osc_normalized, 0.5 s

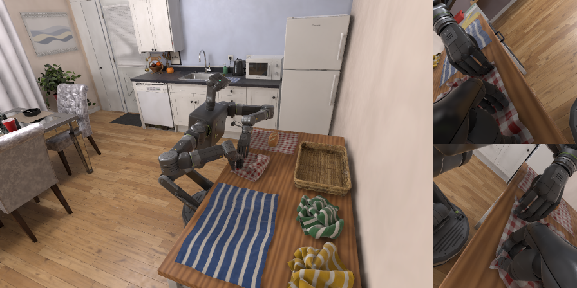R 290 -256 874, 1 0 -100, 1 100 0, 0, tips 15 49 122, 21 62 124, 4 59 125, -12 57 122, -28 60 110. L 288 -83 875, 0 -1 -100, 1 100 -1, 49, tips 15 -12 125, 21 -76 125, 4 -77 126, -13 -77 122, -28 -80 109. Base. Camera 674 -1342 1674, -36 80 -48, 92 38 -6

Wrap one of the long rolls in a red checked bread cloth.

[0.000, 0.000, 0.000, 0.000, 0.000, 0.000, 1.00, 0.000, 0.000, 0.000, 0.000, 0.000, 0.000, 0.000, 0.000, 0.000, 0.000, 0.000, 0.000, 0.000, 0.000, 0.000, 0.001, -0.006, 0.005, 0.021, -0.009, 0.004, 0.37, 0.004, 0.025, -0.002, 0.000, 0.040, 0.000, 0.000, 0.039, -0.001, 0.000, 0.045, 0.000, -0.001, 0.036, 0.000, 0.000, 0.000, 0.000]
